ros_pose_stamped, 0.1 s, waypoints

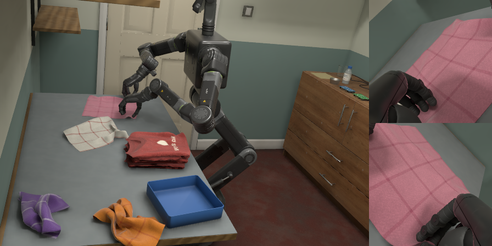R 370 -84 16, 1 1 -100, 97 24 1, 0, tips 15 37 123, 26 47 125, 4 53 125, -13 47 121, -28 49 109. L 397 140 20, 18 -9 -98, -88 43 -20, 35, tips 16 -22 124, 21 -72 126, 4 -72 125, -12 -72 122, -28 -75 109. Base. Camera 635 1921 784, -26 -88 -40, -96 23 13
right_pose: {position: {x: 0.3700, y: -0.0844, z: 0.0157}, orientation: {x: 0.616, y: 0.788, z: 0.007, w: 0.003}}
right_gripper: {position: 0.0000}
right_thumb: {thumb_x: 0.0147, thumb_y: 0.0371, thumb_z: 0.1233}
right_index: {index_x: 0.0263, index_y: 0.0474, index_z: 0.1248}
right_middle: {middle_x: 0.0040, middle_y: 0.0526, middle_z: 0.1255}
right_ring: {ring_x: -0.0126, ring_y: 0.0469, ring_z: 0.1211}
right_little: {little_x: -0.0278, little_y: 0.0485, little_z: 0.1090}
left_pose: {position: {x: 0.3972, y: 0.1396, z: 0.0204}, orientation: {x: -0.527, y: 0.844, z: -0.085, w: 0.053}}
left_gripper: {position: 0.0347}
left_thumb: {thumb_x: 0.0155, thumb_y: -0.0224, thumb_z: 0.1241}
left_index: {index_x: 0.0213, index_y: -0.0723, index_z: 0.1257}
left_middle: {middle_x: 0.0037, middle_y: -0.0720, middle_z: 0.1254}
left_ring: {ring_x: -0.0124, ring_y: -0.0725, ring_z: 0.1217}
left_little: {little_x: -0.0280, little_y: -0.0751, little_z: 0.1088}
base: {forward: 0.0000, left: 0.0000, turn_left: 0.000}

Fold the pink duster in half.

right_pose: {position: {x: 0.3704, y: -0.0847, z: 0.0148}, orientation: {x: 0.613, y: 0.790, z: 0.004, w: 0.000}}
right_thumb: {thumb_x: 0.0171, thumb_y: 0.0546, thumb_z: 0.1164}
right_index: {index_x: 0.0198, index_y: 0.0362, index_z: 0.1195}
right_middle: {middle_x: 0.0042, middle_y: 0.0473, middle_z: 0.1224}
right_ring: {ring_x: -0.0126, ring_y: 0.0473, ring_z: 0.1211}
right_little: {little_x: -0.0277, little_y: 0.0491, little_z: 0.1091}
left_pose: {position: {x: 0.3967, y: 0.1399, z: 0.0201}, orientation: {x: -0.527, y: 0.844, z: -0.085, w: 0.054}}
left_gripper: {position: 0.0343}
left_thumb: {thumb_x: 0.0157, thumb_y: -0.0232, thumb_z: 0.1239}
left_index: {index_x: 0.0213, index_y: -0.0725, index_z: 0.1257}
left_middle: {middle_x: 0.0038, middle_y: -0.0722, middle_z: 0.1254}
left_ring: {ring_x: -0.0130, ring_y: -0.0725, ring_z: 0.1217}
left_little: {little_x: -0.0279, little_y: -0.0752, little_z: 0.1087}
